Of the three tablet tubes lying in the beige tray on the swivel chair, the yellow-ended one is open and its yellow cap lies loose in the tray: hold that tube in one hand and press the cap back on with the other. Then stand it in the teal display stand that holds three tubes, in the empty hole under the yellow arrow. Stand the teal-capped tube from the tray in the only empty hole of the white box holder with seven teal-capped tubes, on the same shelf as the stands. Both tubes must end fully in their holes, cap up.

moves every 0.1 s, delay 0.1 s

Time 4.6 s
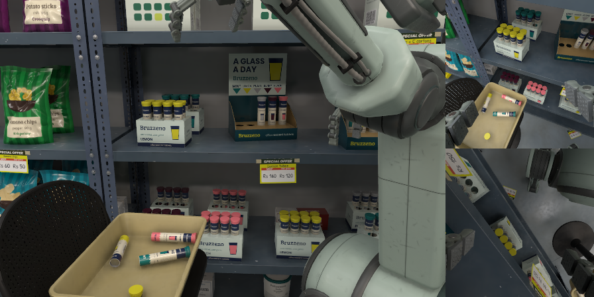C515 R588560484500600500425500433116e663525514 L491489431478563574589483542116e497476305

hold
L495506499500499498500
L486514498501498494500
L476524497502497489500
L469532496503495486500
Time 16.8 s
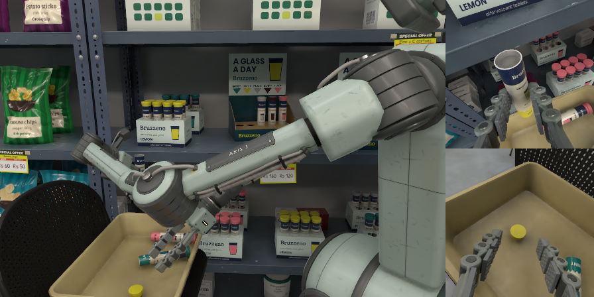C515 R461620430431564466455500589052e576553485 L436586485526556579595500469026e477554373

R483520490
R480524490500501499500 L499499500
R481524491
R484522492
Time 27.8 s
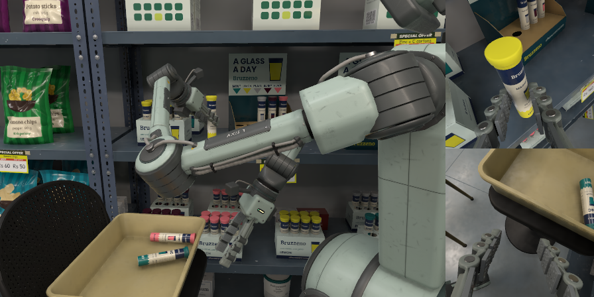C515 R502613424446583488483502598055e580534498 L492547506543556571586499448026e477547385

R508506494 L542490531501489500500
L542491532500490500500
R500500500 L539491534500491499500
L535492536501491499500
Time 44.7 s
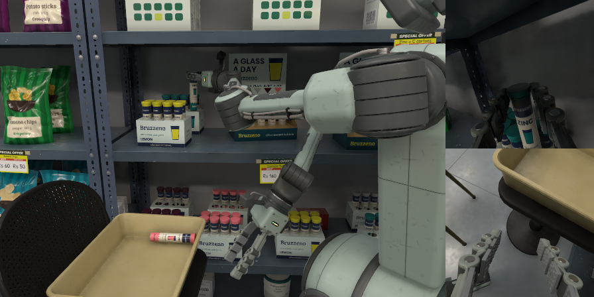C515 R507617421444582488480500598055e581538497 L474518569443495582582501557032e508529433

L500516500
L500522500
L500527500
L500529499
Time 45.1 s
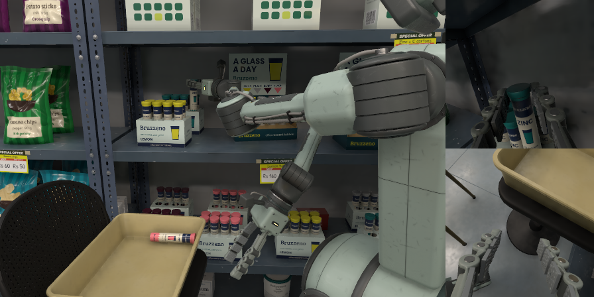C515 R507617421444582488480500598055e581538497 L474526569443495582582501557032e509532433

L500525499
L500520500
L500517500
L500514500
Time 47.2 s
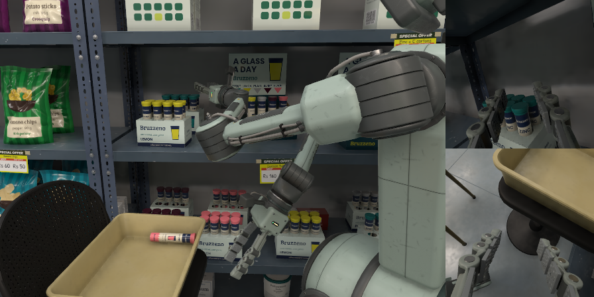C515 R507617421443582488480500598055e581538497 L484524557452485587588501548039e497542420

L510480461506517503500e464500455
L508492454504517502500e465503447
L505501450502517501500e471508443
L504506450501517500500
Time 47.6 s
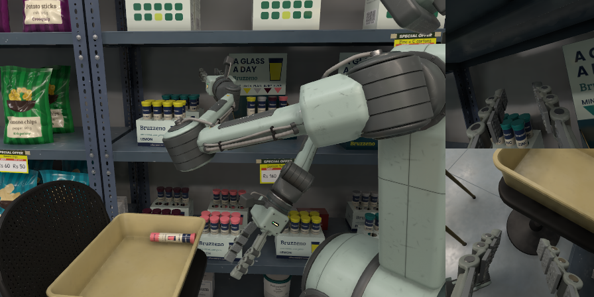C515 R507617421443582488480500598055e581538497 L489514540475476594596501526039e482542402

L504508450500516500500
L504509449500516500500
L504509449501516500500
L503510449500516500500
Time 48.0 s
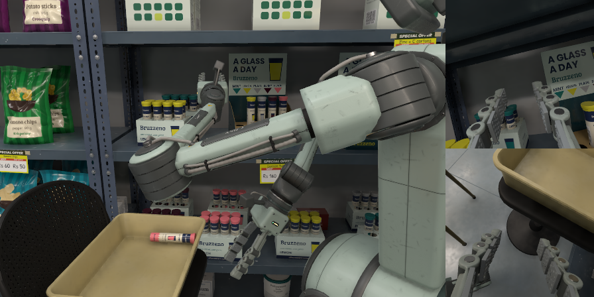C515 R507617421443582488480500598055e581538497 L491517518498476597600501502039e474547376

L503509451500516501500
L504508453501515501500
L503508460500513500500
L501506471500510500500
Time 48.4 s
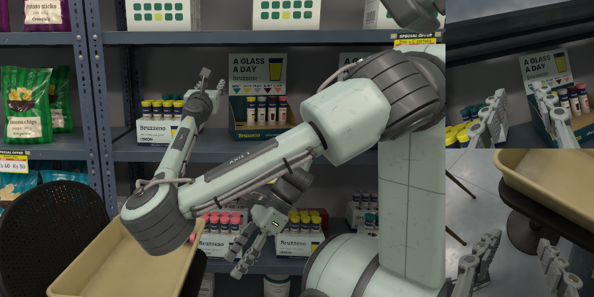C515 R507617421443582488480500598055e581538497 L493521496520476595598501479039e478557355

L501503483501506500500
hold
L500500499
hold
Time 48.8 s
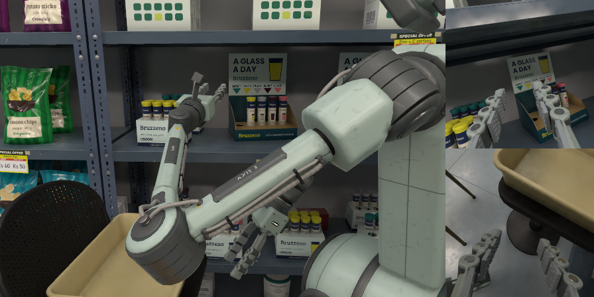C515 R507617421444582488480500598055e581538497 L493523487529475592595501470039e481561349

hold
hold
hold
hold
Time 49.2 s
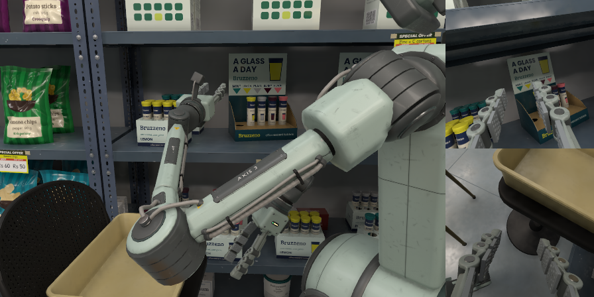C515 R507617421444582488480500598055e581538497 L493523487529475592595501470039e481561349

hold
hold
hold
hold
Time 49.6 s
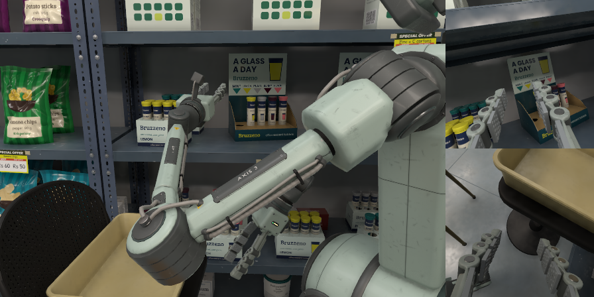C515 R507617421444582488480500598055e581538497 L493523487529475592595501470039e481561349

done
